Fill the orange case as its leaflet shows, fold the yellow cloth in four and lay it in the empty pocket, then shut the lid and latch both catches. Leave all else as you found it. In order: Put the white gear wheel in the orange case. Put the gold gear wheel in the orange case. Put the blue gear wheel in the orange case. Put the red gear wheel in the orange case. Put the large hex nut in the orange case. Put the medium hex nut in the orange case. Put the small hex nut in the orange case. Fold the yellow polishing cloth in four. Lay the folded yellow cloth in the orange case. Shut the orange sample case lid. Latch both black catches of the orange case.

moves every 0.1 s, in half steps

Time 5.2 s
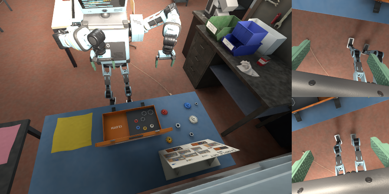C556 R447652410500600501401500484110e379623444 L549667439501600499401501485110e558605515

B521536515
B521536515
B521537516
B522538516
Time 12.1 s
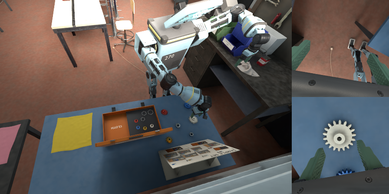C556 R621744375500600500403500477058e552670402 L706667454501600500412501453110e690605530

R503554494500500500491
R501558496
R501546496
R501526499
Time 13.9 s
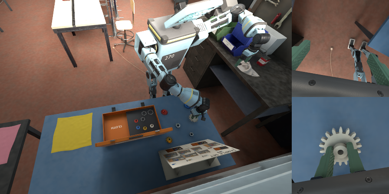C556 R618747373500600499403500477025e548671401 L706667454501600500412500453110e690605530

R415450492
R409456492
R405462491e400466467
R403468487
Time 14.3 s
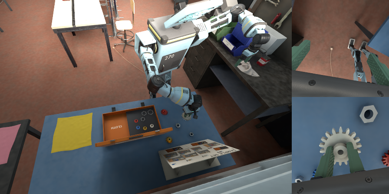C556 R598737371500600499403500477025e525663391 L706667454501600500412500453110e690605530

R402476485
R399482486
R399486483
R400490481
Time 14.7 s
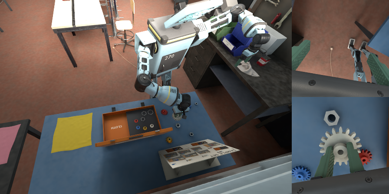C556 R576733368500600499403500476025e504659389 L706667454501600500412500453110e690605530

R400498481
R402502480
R402510480
R401516477
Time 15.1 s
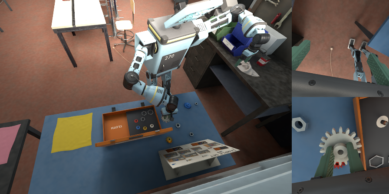C556 R554733363500600500403500477025e485659393 L706667454501600500412500453110e690605530

R404524477e436498522
R408528475e444498522
R424530476
R441528481
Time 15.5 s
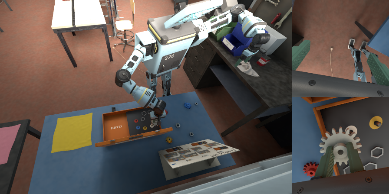C556 R534739358500600500403500477025e472659398 L705667454501600500412500453110e690605530

R466518490
hold
hold
hold
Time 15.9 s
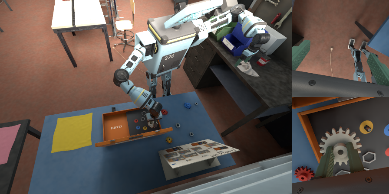C556 R530741357500600500403500477025e470660399 L706667454501600500412500453110e690605530

hold
R498512493
R497524486
R498526490
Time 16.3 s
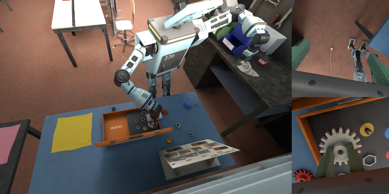C556 R530744355500600500403500476025e472661398 L705667454501600500412501453110e690605530

R498522496
R499518499
R500518500
R500520500
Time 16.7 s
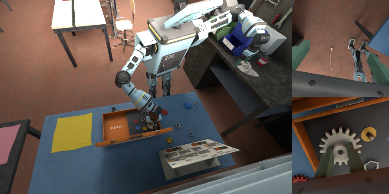C556 R529748355500600500403500477025e473663398 L706667454501600500412501453110e690605530

R500518500
R500510500
hold
hold
hold
